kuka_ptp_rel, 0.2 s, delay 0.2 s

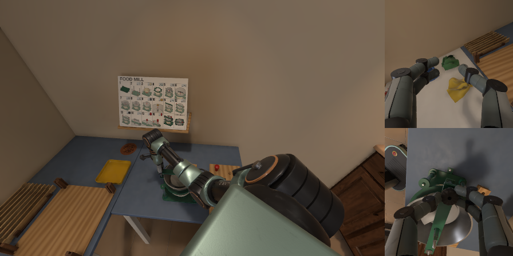R joints 27 8 75 8 -102 32, 553 -299 205, -1 0 -100, 83 -56 -1, 19, tips 0 -19 145, 12 17 146, -12 17 146. L joints -17 11 128 -31 -52 108, 507 367 364, 84 43 -34, 29 -87 -39, 32, tips 0 25 145, 12 -24 147, -12 -24 147. Torso joints 925. Base. Head -48 40. Camera 109 -63 896, 51 -57 -64, -75 -66 0

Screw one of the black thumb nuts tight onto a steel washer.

R: PTP_REL {A1 0.02, A2 0.00, A3 -0.08, A4 0.06, A5 0.16, A6 23.96}
R: GRIP(4.7)
L: PTP_REL {A1 0.04, A2 -0.08, A3 -0.03, A4 -0.01, A5 0.01, A6 -0.08}
L: GRIP(32.8)
